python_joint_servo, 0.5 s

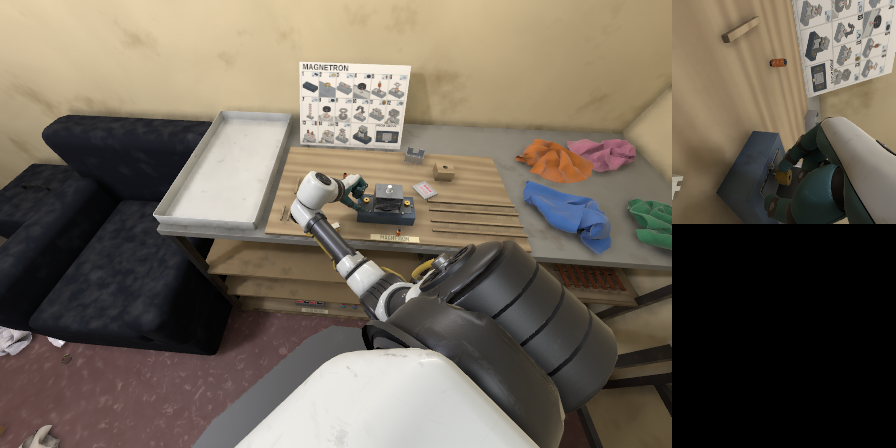R joints 13 12 85 -42 -92 25, 400 -457 74, -47 -47 -75, 70 -71 0, 14, tips 15 28 125, 15 70 126, 6 43 73, -10 41 65, -22 39 58. Torso joints 442. Base. Head -41 53. Camera 49 -52 677, 45 -39 -80, -65 -76 0
arm.servo_j([0.231, 0.207, 1.490, -0.725, -1.603, 0.430])
arm.gripper.move(0.014)
arm.move_thumb(0.015, 0.028, 0.125)
arm.move_index(0.015, 0.070, 0.126)
arm.move_middle(0.006, 0.043, 0.073)
arm.move_ring(-0.010, 0.041, 0.065)
arm.move_little(-0.022, 0.039, 0.058)
torso.move(0.442)
base.move(0.000, 0.000, 0.000)
head.move(-0.710, 0.926)

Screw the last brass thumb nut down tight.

arm.servo_j([0.229, 0.294, 1.463, -0.638, -1.581, 0.442])
arm.gripper.move(0.010)
arm.move_thumb(0.015, 0.029, 0.125)
arm.move_index(0.015, 0.063, 0.125)
arm.move_middle(0.006, 0.044, 0.074)
arm.move_ring(-0.010, 0.040, 0.066)
arm.move_little(-0.021, 0.039, 0.059)
head.move(-0.709, 0.926)
